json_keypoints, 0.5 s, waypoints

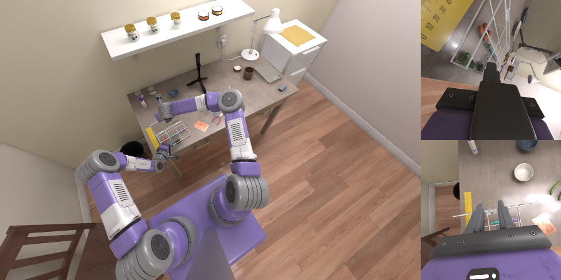R 624 -78 179, 57 4 -82, 7 -100 0, 31. L 519 -49 44, 62 -63 -46, 32 -33 89, 0. Camera 23 -32 941, 38 -23 -89, -52 -85 0
{"right": {"points": [556.2, -82.9, 277.9, 622.5, -52.2, 179.3, 626.3, -103.4, 179.3]}, "left": {"points": [444.7, 26.4, 99.1, 522.7, -52.6, 52.4, 516.2, -46.0, 34.7]}}

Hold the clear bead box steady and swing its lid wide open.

{"right": {"points": [628.4, -78.2, 250.3, 704.9, -47.8, 159.6, 708.7, -96.3, 159.6]}, "left": {"points": [445.0, 26.0, 99.5, 522.7, -52.8, 52.0, 516.1, -46.1, 34.3]}}
